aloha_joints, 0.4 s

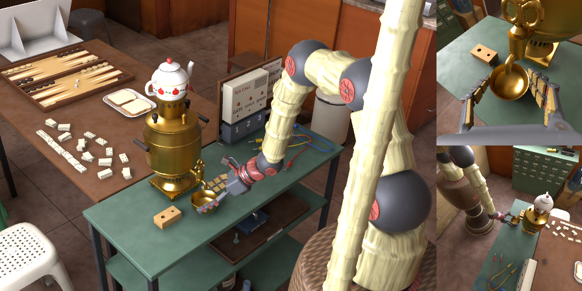R joints 10 39 54 73 110 40 19, 668 59 45, 49 53 -69, 73 -69 0, 92. Torso joints 324. Camera -384 671 1125, 69 -43 -58, -52 -86 2
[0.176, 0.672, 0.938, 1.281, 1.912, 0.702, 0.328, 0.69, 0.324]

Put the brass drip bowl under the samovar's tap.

[0.176, 0.676, 0.933, 1.280, 1.905, 0.695, 0.334, 0.85, 0.324]
